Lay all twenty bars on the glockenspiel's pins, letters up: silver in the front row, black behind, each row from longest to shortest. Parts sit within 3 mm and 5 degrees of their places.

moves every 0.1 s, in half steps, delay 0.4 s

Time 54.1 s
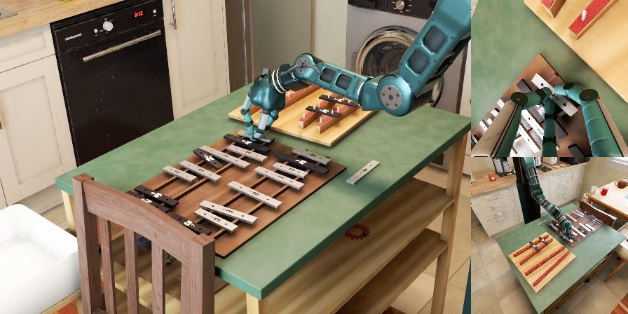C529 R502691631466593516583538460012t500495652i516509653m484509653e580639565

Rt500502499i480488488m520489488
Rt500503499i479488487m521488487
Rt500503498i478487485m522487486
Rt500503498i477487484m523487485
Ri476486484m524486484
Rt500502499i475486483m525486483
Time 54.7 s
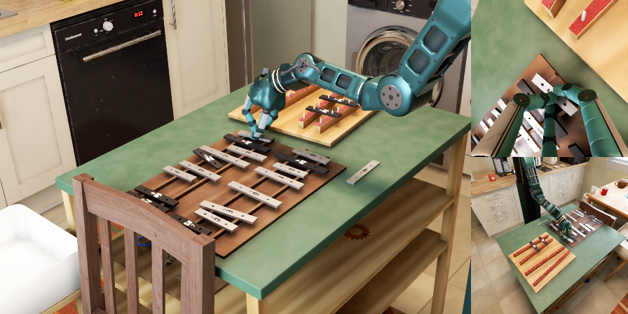C529 R502691631466593516583538460009t500506644i514508652m486508652e580639565

Rt500501500
hold
hold
R500488500505500507500
R501470501508500515500
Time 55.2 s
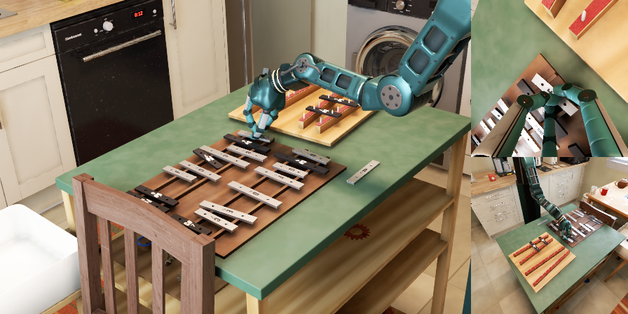C529 R502691631466593516583538460011t500510643i514508652m486508652e580639565

R506450503515500525500
R514436505523504531500
R534430504527514538500
R551432500529524542500
R559452497523530537500
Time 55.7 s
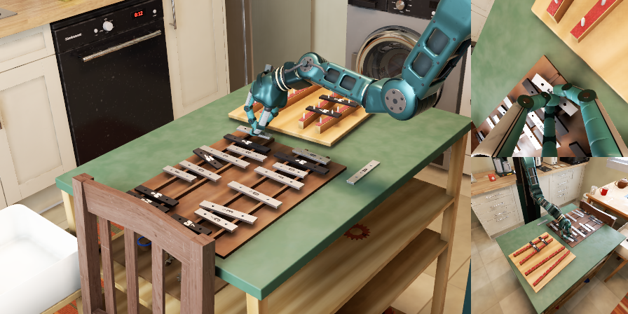C529 R502688631462590519581543461012t500510643i514508652m486508652e582640563

R561472498517534529500
R564486501514540523500
R572496503508550518500
R577498507504556517500
